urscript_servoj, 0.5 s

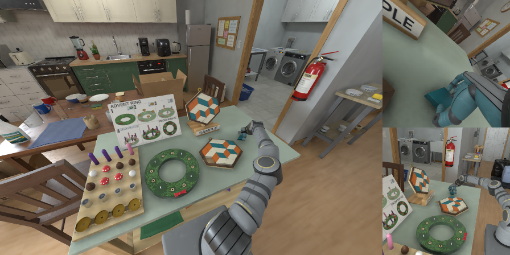R joints 74 78 66 46 -62 45 -5, 504 -471 810, 0 0 -100, 87 -49 0, 22, tips 14 15 91, 14 62 92, 6 37 62. Torso joints 466. Base. Camera 19 125 1450, 72 -29 -63, -38 -93 0
servoj([1.2921, 1.3642, 1.1560, 0.8029, -1.0820, 0.7867, -0.0803])
rq_move(186)
set_thumb([0.014, 0.015, 0.091])
set_index([0.014, 0.062, 0.092])
set_middle([0.006, 0.037, 0.062])
set_torso([0.466])
set_base([0.000, 0.000, 0.0000])

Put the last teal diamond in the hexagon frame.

servoj([1.4025, 1.1429, 1.1139, 1.1341, -1.1473, 0.7436, 0.2733])
rq_move(236)
set_thumb([0.014, 0.018, 0.090])
set_index([0.015, 0.057, 0.090])
set_middle([0.006, 0.037, 0.057])
set_torso([0.465])
set_base([0.000, 0.000, -0.0001])
